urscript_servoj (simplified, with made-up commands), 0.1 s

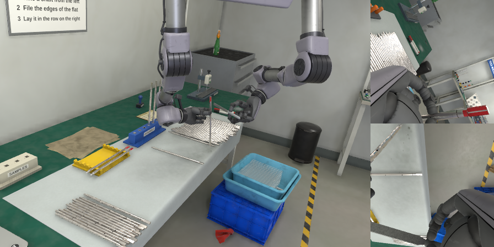R joints -31 0 108 50 -101 82, 116 -78 243, -24 97 1, -22 -5 -97, 0, tips 15 34 109, 21 52 110, 5 45 62, -12 43 55, -28 40 51. L joints -10 -6 62 93 -68 -22, 247 -60 201, -26 -96 11, -91 28 29, 0, tips 14 -37 108, 21 -53 108, 5 -45 63, -12 -43 55, -28 -40 51. Torso joints 739. Base. Camera -938 417 646, 89 -27 -38, -24 -96 11
right: servoj([-0.5439, 0.0077, 1.8936, 0.8710, -1.7590, 1.4250])
right: rq_move(255)
right: set_thumb([0.015, 0.034, 0.109])
right: set_index([0.021, 0.052, 0.110])
right: set_middle([0.005, 0.045, 0.062])
right: set_ring([-0.012, 0.043, 0.055])
right: set_little([-0.028, 0.040, 0.051])
left: servoj([-0.1715, -0.1109, 1.0754, 1.6252, -1.1856, -0.3781])
left: rq_move(255)
left: set_thumb([0.014, -0.037, 0.108])
left: set_index([0.021, -0.053, 0.108])
left: set_middle([0.005, -0.045, 0.063])
left: set_ring([-0.012, -0.043, 0.055])
left: set_little([-0.028, -0.040, 0.051])
set_torso([0.739])
set_base([0.000, 0.000, 0.0000])

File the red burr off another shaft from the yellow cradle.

right: set_thumb([0.018, 0.046, 0.103])
right: set_index([0.020, 0.041, 0.102])
left: servoj([-0.1690, -0.1109, 1.0708, 1.6226, -1.1841, -0.3791])
left: set_thumb([0.020, -0.052, 0.100])
left: set_index([0.021, -0.040, 0.100])
left: set_middle([0.005, -0.044, 0.064])
left: set_ring([-0.012, -0.042, 0.056])
set_base([0.000, 0.000, 0.0003])
